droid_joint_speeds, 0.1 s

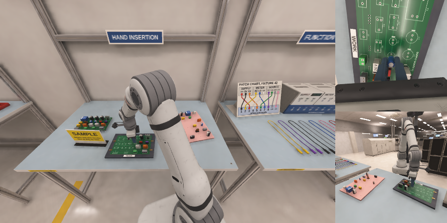R joints -23 27 109 0 43 118, 521 193 55, 0 0 -100, 100 -10 0, 14. Torso joints 474. Base. Head -17 38. Camera 6 124 658, 75 -24 -61, -30 -95 0

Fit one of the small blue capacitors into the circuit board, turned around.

[0.00, 0.05, 0.03, 0.00, -0.08, 0.08, 1.00, 0.000, 0.000, 0.000, 0.00, 0.00, 0.00]
